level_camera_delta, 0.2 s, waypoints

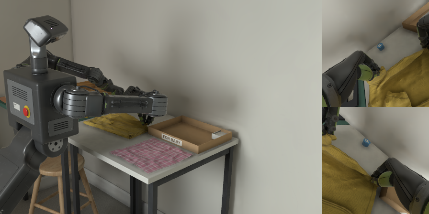R -74 711 1927, 2 99 15, 59 -13 80, 0, tips 14 40 126, 19 53 126, 4 52 126, -12 47 122, -28 49 109. L -208 670 2059, 15 99 5, -74 14 -66, 0, tips 14 -39 125, 21 -52 126, 4 -51 126, -13 -47 122, -27 -49 110. Base. Camera 753, 1 31 95, 100 -2 0

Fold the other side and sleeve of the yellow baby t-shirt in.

R498500498502499499501t503526489i500485494m501494497r500500500l500500500 L492498492502498498500t503474489i498516493m501508496r500500500l500500500 B500500500
